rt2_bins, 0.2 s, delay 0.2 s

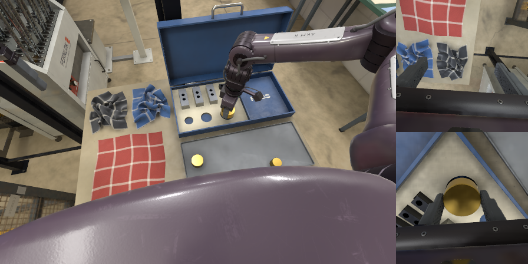R 482 -217 57, 0 -1 -100, -79 61 -1, 58. L 445 343 356, 0 0 -100, 0 100 0, 110. Base. Head -11 63. Camera 118 -12 637, 44 -9 -89, -20 -98 0

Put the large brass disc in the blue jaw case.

0 128 128 126 130 128 128 144 128 128 128 128 128 128 0 128 128 128 128 128
